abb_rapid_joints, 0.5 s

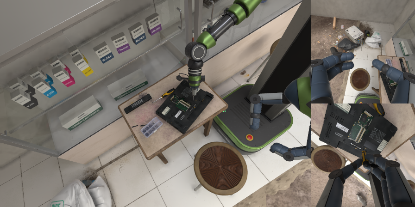R joints -1 -5 78 34 -53 112, 435 -172 821, -4 -6 -100, -61 -79 7, 1, tips 0 -8 145, 12 13 146, -12 6 146. L joints 10 -2 132 47 -87 79, 557 202 1234, 76 0 -64, 1 -100 1, 38, tips 0 28 129, 12 -27 130, -12 -27 130. Torso joints 822. Camera 734 207 1608, -10 -48 -87, -84 51 -18
T_ROB_R: MoveAbsJ [-1.1,-5.1,77.6,34.5,-53.5,112.1], vmax, fine, tool0;
T_ROB_R: g_MoveTo 1.0;
T_ROB_R: Set_thumb [0.0,-8.2,144.6];
T_ROB_R: Set_index [11.5,13.3,146.1];
T_ROB_R: Set_middle [-11.5,6.5,146.5];
T_ROB_L: MoveAbsJ [9.5,-2.5,132.3,47.0,-87.0,78.5], vmax, fine, tool0;
T_ROB_L: g_MoveTo 37.6;
T_ROB_L: Set_thumb [0.0,28.0,129.5];
T_ROB_L: Set_index [11.5,-26.6,130.2];
T_ROB_L: Set_middle [-11.5,-26.6,130.2];
Set_torso [822.4];

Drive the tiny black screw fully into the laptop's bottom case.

T_ROB_R: MoveAbsJ [-0.3,5.1,66.4,29.2,-94.1,50.2], vmax, fine, tool0;
T_ROB_R: g_MoveTo 0.0;
T_ROB_R: Set_thumb [0.0,4.9,137.6];
T_ROB_R: Set_index [11.5,-1.7,139.1];
T_ROB_R: Set_middle [-11.5,-1.6,142.4];
T_ROB_L: MoveAbsJ [9.6,-2.5,132.4,47.0,-87.1,78.5], vmax, fine, tool0;
T_ROB_L: g_MoveTo 37.3;
T_ROB_L: Set_thumb [0.0,28.2,129.6];
T_ROB_L: Set_index [11.5,-26.7,130.1];
T_ROB_L: Set_middle [-11.5,-27.1,130.0];
